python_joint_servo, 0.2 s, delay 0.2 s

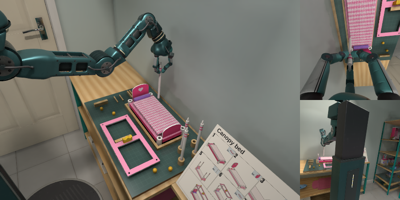R joints 6 63 62 -27 -94 -145, 676 -113 267, 0 0 -100, -63 78 0, 6, tips 0 -12 152, 10 6 151, -9 5 151. Torso joints 590. Base. Camera -4 -702 790, 56 54 -62, 70 -71 2
arm.servo_j([0.104, 1.107, 1.087, -0.474, -1.648, -2.530])
arm.gripper.move(0.006)
arm.move_thumb(0.000, -0.012, 0.152)
arm.move_index(0.010, 0.006, 0.151)
arm.move_middle(-0.009, 0.005, 0.151)
torso.move(0.590)
base.move(0.000, 0.000, 0.000)

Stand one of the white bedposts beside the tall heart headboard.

arm.servo_j([-0.010, 1.143, 0.983, -0.520, -1.630, -2.415])
arm.gripper.move(0.000)
arm.move_thumb(0.000, 0.002, 0.144)
arm.move_index(-0.006, -0.003, 0.141)
arm.move_middle(0.007, -0.004, 0.141)
